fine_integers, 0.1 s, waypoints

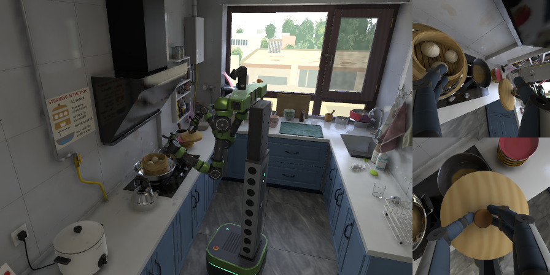R 566 -201 535, 39 -13 -91, -31 -95 0, 20, tips 0 -19 145, 12 18 145, -12 19 146. L 550 197 596, 74 -51 -43, -7 -70 72, 120, tips 0 69 146, 12 -68 147, -12 -68 147. Base. Camera -590 1827 1437, 41 -83 -38, -90 -44 0
56599,-20115,53459,29736,-4758,6364,2023,0,-1867,14456,1152,1803,14539,-1151,1929,14570,55010,19710,59623,21463,3343,9930,12008,0,6892,14556,1151,-6842,14713,-1151,-6810,14666,0,0,0

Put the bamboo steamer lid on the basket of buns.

56326,-20194,53607,29798,-4591,6462,553,0,-230,13829,1151,367,13982,-1151,191,13907,54707,19646,59752,21470,3304,9980,11966,0,6885,14562,1152,-6836,14719,-1151,-6758,14659,7190,9821,1839
